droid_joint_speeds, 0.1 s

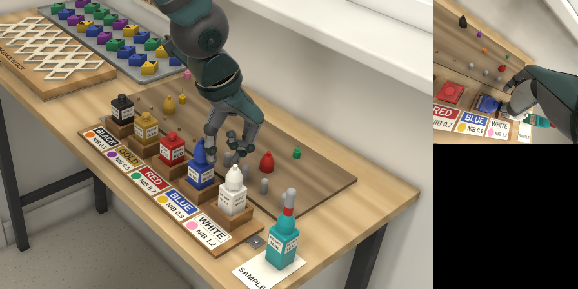R joints 8 54 97 7 0, 613 -63 87, -25 4 -97, 96 -13 -26, 15, tips 12 28 123, 15 72 126, 7 43 74. Torso joints 757. Camera 208 -632 606, 46 67 -58, 84 -53 6

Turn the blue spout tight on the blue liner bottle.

[-0.10, -0.07, 0.18, -0.11, 0.02, 0.78, 0.000, 0.000, 0.000, 0.000, 0.000, 0.000, 0.000, 0.000, 0.000, 0.000]
